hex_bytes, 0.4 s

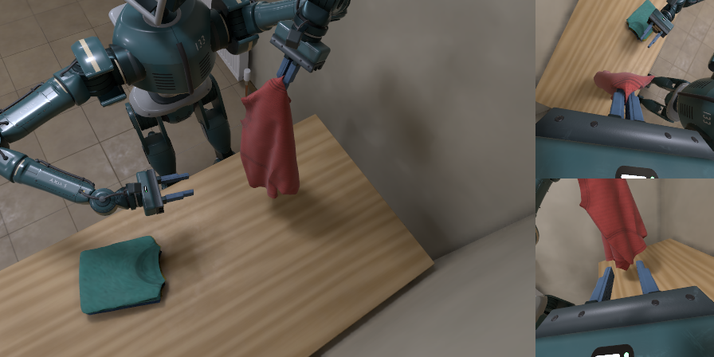R -145 910 412, 93 15 34, 34 1 -94, 40. L 81 624 530, -30 90 -31, -73 -1 68, 5. Base. Camera 2010, 7 90 43, 100 -8 0

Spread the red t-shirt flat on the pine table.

7F57BE8C676C84B825A2F7F38408089327FE58AF1F800800800
